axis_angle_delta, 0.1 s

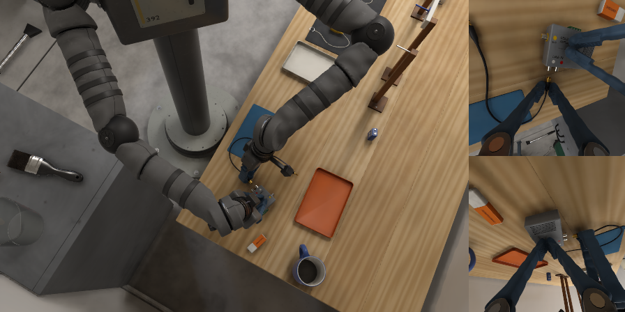R 598 111 46, -18 47 -86, -93 -37 -1, 0. L 506 96 24, 14 -28 -95, 43 -85 31, 9. Camera 780 -28 1182, -28 9 -95, 27 96 1

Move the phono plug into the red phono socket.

right position: -0.1 -0.3 -1.7; rotation: -0.91 0.41 -0.06 0.6
left position: 0.1 -1.2 -0.1; rotation: -0.10 0.99 -0.07 0.1; gripper: 0.0
